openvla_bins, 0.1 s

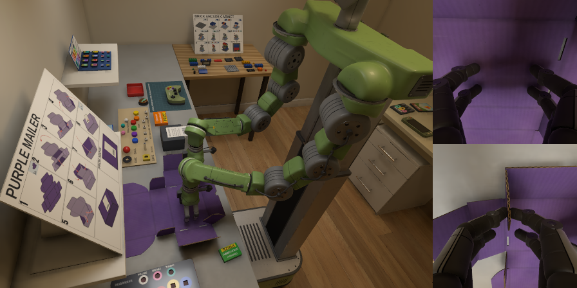R -99 124 1198, -10 72 68, 30 68 -67, 0, tips 20 -1 145, 18 12 145, -18 23 146, -18 -23 146. L -118 272 1121, -13 72 68, 28 68 -67, 70, tips 19 43 145, 18 -43 146, -18 -44 146, -18 44 145. Base. Camera 1767, 11 -73 -68

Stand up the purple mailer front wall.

121 131 128 128 128 128 0 128 128 128 128 128 128 128 128 128 128 128 128 128 128 128 128 128 128 148 128 128 128 128 128 128 128 128 128 128 128 128 128 128 128
